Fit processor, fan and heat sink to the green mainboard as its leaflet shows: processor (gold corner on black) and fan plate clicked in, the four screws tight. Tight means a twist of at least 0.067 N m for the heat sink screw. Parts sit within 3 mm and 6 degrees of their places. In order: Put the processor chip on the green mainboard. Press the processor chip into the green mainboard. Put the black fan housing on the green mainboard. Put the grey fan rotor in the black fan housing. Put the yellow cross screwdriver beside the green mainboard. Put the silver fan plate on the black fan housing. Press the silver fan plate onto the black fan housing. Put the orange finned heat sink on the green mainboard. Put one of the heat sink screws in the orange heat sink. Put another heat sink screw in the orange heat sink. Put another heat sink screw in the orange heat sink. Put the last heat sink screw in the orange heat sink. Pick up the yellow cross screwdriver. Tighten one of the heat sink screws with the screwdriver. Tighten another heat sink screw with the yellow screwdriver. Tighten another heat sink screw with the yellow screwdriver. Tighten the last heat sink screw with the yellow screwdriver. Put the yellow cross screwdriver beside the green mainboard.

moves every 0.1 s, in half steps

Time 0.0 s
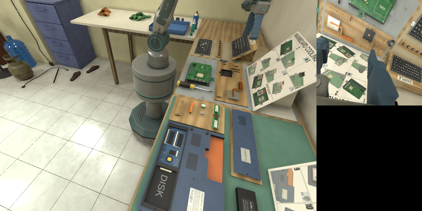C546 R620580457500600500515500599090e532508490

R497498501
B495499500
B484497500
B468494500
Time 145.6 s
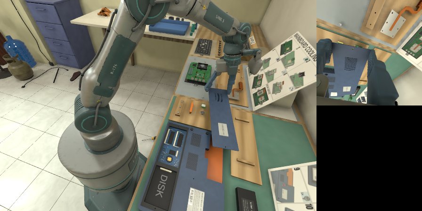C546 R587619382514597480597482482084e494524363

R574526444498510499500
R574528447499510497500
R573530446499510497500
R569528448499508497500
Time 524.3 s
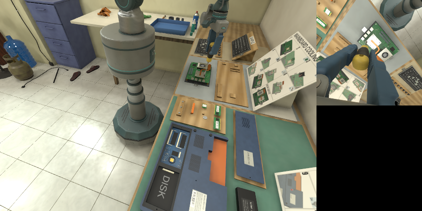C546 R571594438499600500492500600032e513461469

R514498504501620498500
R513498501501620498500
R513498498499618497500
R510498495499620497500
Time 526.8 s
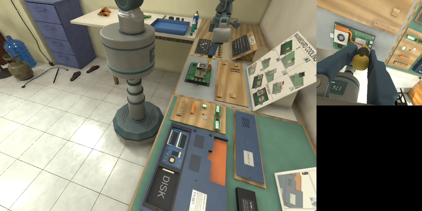C546 R572594431500600501472501404032e514463465

R504486505500452500500
R510490503500406500500
R514496508500380500500
R513498510501374498500
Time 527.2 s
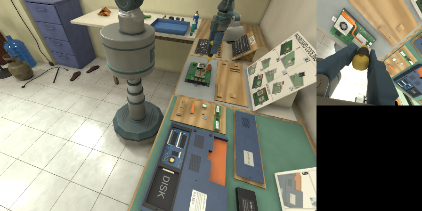C546 R574592432499600501524501403032e514463466

R508498514501374498500
R505496515501374498500
R503496518501376498500
R501496517501376498500
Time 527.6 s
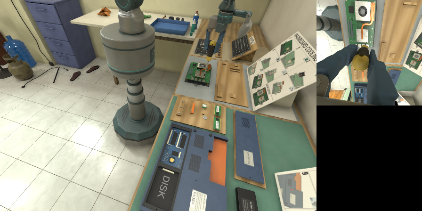C546 R575592434499600501590501456032e515463467

R497496517501374498500
R492496516500374500500
R491496515500374500500
R489498514500374500500
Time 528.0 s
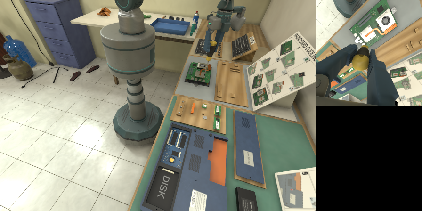C546 R575592437500600500591500541032e514462469

R487498511502374501500
R483498509500374500500
R484496504500374500500
R483496501500374500500
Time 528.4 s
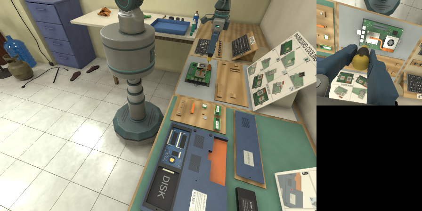C546 R572592439500600500527500596032e513461470

R483496497502374501500
R484498495500374500500
R486498492500374500500
R488496488500372500500
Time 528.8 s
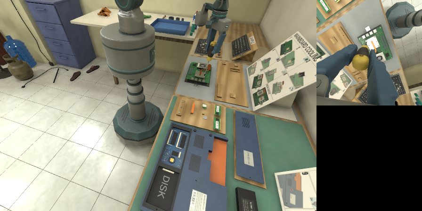C546 R569592437499600501443499582032e511460469

R491496488500372500500
R494498487500382500500
R497498493498424499500
R498496499498468499500
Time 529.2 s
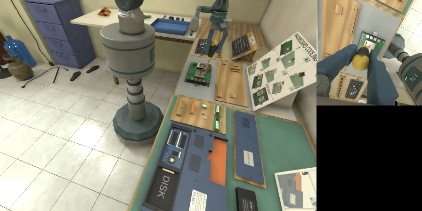C546 R568593435499600501402499521032e511460468

R499496502
hold
R499498502500500500500
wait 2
R496500502
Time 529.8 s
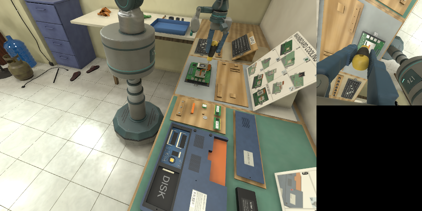C546 R568592435499600501402499518032e511460468

R496504502
R496506502500498500500
R498506503500506500500
R499504509500548500500
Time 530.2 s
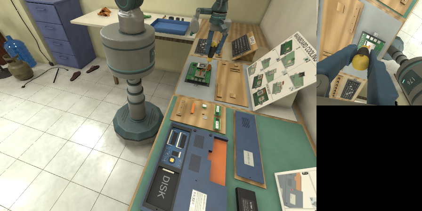C546 R568594435499600500402499519032e511461467

R501500514500594500500
R503500518500622500500
R506500518500626500500
R510500515501626498500
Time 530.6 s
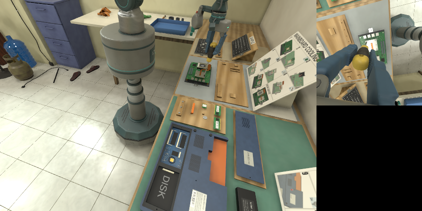C546 R569594437499600499440500580032e512460469

R512500512501626498500
R514500508501626498500
R514498504501626498500
R514498499501626498500
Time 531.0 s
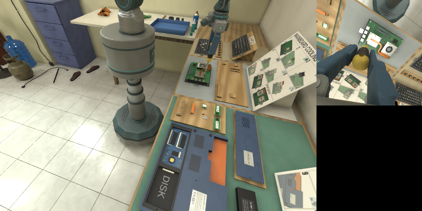C546 R572594439498600500523501597032e514461469

R514500497501626498500
R512500496499626497500
R510500492499626497500
R506500490498626499500
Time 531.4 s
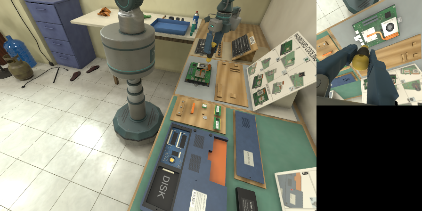C546 R575594437499600501589501545032e515463468

R506500487498626499500
R501500487498626499500
R498498485498626499500
R494498487498626499500
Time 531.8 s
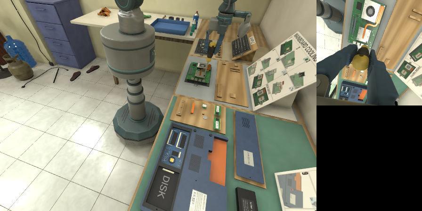C546 R576594434499600501592501460032e516464467

R491498488497626501500
R487498490497626501500
R486498492499626502500
R483498494499626502500
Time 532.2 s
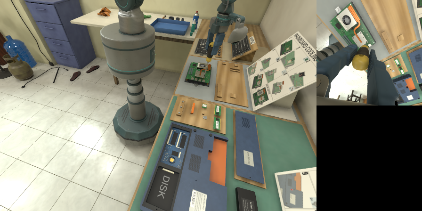C546 R574594432500600501528501404032e515463465

R482498499499618502500
R487494502499578502500
R495488501499526502500
R505488503501456503500
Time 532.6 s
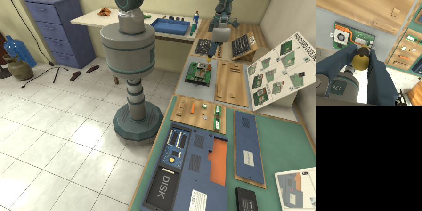C546 R572593431500600501473501404032e513462466

R511490505499406502500
R514496508500378500500
R513496510501376498500
R509496512501376498500
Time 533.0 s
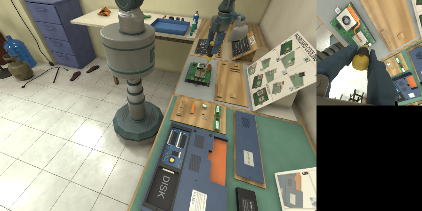C546 R574593432499600501545501411032e515463466

R507496516501376498500
R503496518501374498500
R500498519501374498500
R499496518501374498500
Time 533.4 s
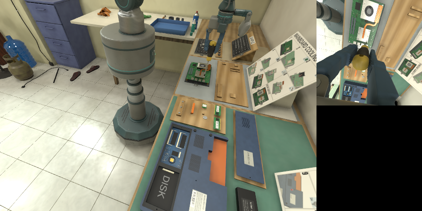C546 R575593435499600500597501477032e515463468

R494496517500374500500
R492496516500374500500
R489498514502374501500
R487498511502374501500
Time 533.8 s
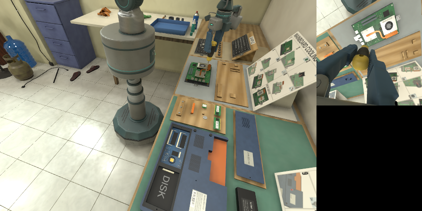C546 R574593438500600500580500560032e514462469

R483498509502374501500
R482496506500374500500
R482496503500374500500
R482496499500374500500
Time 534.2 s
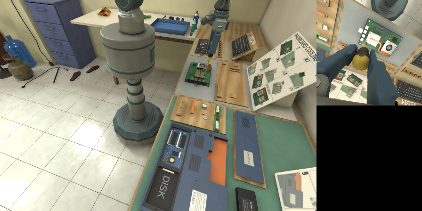C546 R571593439499600501505499600032e512460470

R483496494500374500500
R485496491500374500500
R488498488500374500500
R491498488500374500500
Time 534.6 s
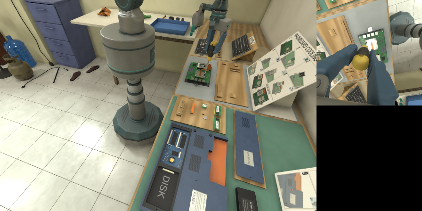C546 R569592437499600501427499568032e511460469

R494498487500382500500
R495498492500422500500
R498498499498466499500
R499496502
